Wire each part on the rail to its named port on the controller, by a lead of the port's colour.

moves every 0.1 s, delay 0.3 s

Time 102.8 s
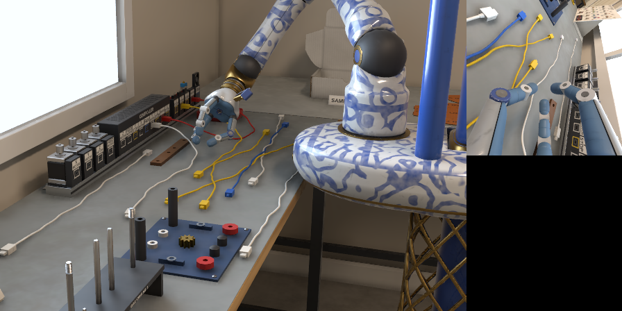C518 R484617637461553425411459517026t500479646i518510646m482511647e557518686

R499505496
hold
hold
hold
hold
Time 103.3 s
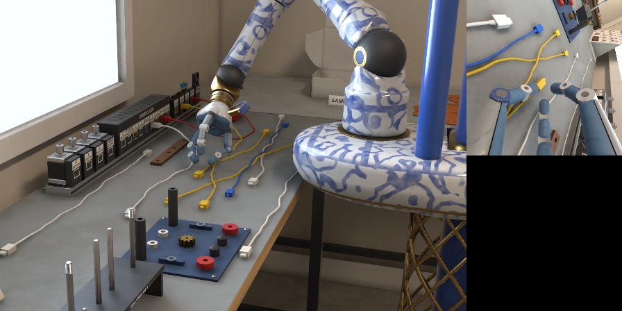C518 R485623625476557421409459497026t500479646i518510646m482511647e544519681

R500501496500501500500
R499503492500503500500
R498506488500504500500
R498508487500504500500
R498510490500503500500
R499510495
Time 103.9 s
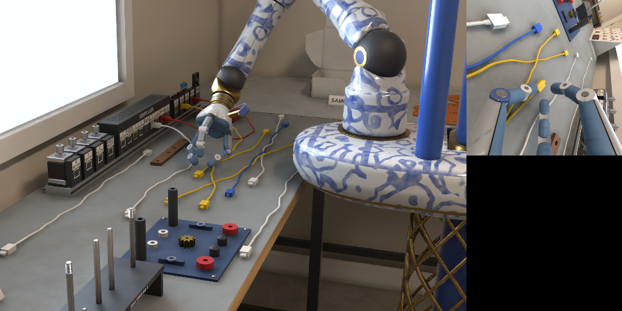C518 R484625622474557422409459500026t500479646i518510646m482511647e544520681

R499508498
R500506499
hold
hold
Rt500497502
